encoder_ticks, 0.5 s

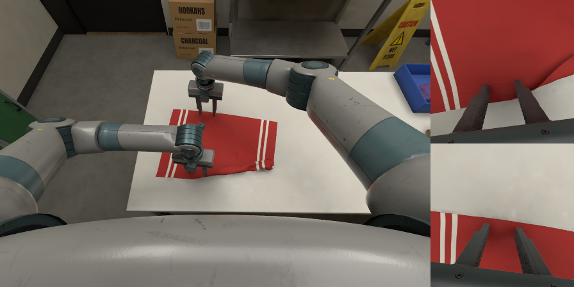R joints 65 3 -94 60 -110 74 -112, 649 36 827, 0 0 -100, -13 -99 0, 50. L joints 48 27 -92 119 46 -89 84, 377 69 819, 0 -1 -100, -13 -99 1, 49. Torso joints 857. Base. Head 0 63. Camera 120 1 1562, 45 0 -89, 0 -100 0
2792,2080,982,2730,796,2888,776,50,2589,2360,1001,3396,2575,1035,3008,49,857,0,0,2048,2049,2763

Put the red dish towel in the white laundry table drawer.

2788,2078,981,2723,795,2884,773,50,2579,2362,996,3414,2564,1026,3022,49,857,0,0,2048,2048,2763
